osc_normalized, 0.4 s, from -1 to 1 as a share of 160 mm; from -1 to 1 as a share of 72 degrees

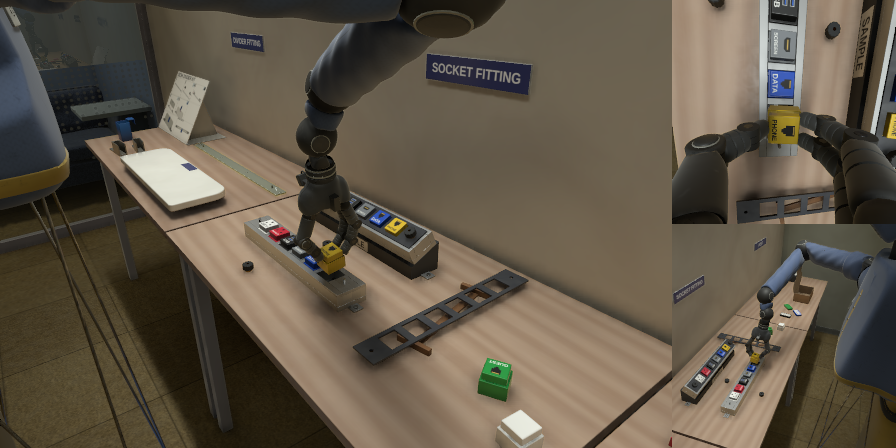R 607 -205 890, 14 12 -98, 99 -3 13, 35, tips 0 -30 176, 15 28 178, -15 28 178. Base. Camera 93 -992 1396, 51 75 -43, 82 -58 -4

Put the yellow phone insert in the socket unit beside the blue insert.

[-0.002, -0.008, -0.015, 0.006, 0.003, -0.001, 0.74, 0.000, 0.000, 0.000, 0.000, 0.000, 0.000, 0.000, 0.000, 0.000, 0.000, 0.000, 0.000]
